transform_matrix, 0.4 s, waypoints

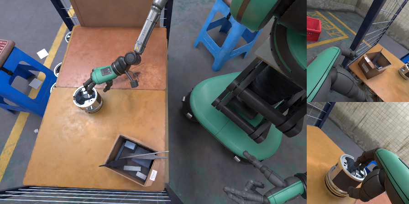R 541 -517 475, 46 -19 -87, 80 -34 50, 50, tips 15 14 124, 24 79 125, 6 79 125, -10 40 66, -21 39 60. L 410 58 606, 13 -87 -48, -99 -16 1, 96, tips 15 12 123, 23 -106 124, 6 -106 125, -10 -40 66, -21 -39 59. Camera 565 -121 1092, -25 -28 -93, -72 69 -1
right matrix: 0.388 0.801 0.456 0.541 0.922 -0.335 -0.195 -0.517 -0.003 0.496 -0.868 0.475; gripper: 0.050; thumb: 0.015 0.014 0.124; index: 0.024 0.079 0.125; middle: 0.006 0.079 0.125; ring: -0.010 0.040 0.066; little: -0.021 0.039 0.060
left matrix: 0.081 -0.988 0.134 0.410 -0.470 -0.156 -0.868 0.058 0.879 0.007 -0.477 0.606; gripper: 0.096; thumb: 0.015 0.012 0.123; index: 0.023 -0.106 0.124; middle: 0.006 -0.106 0.125; ring: -0.010 -0.040 0.066; little: -0.021 -0.039 0.059

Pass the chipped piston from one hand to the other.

right matrix: 0.392 0.800 0.455 0.542 0.920 -0.339 -0.196 -0.521 -0.002 0.495 -0.869 0.439
left middle: 0.005 -0.106 0.125; ring: -0.010 -0.041 0.067
